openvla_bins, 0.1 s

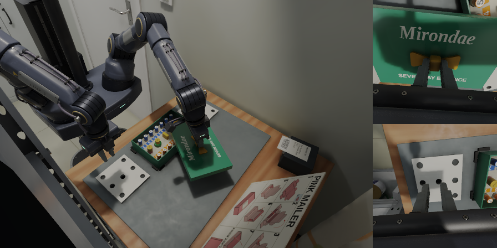R -265 106 763, -3 66 75, 64 -56 53, 19. L 46 63 828, 15 62 77, -35 -70 63, 19. Base. Camera 784, 3 -67 -75

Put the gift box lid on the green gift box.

128 128 128 128 128 128 44 124 126 130 129 118 118 35 128 128 128
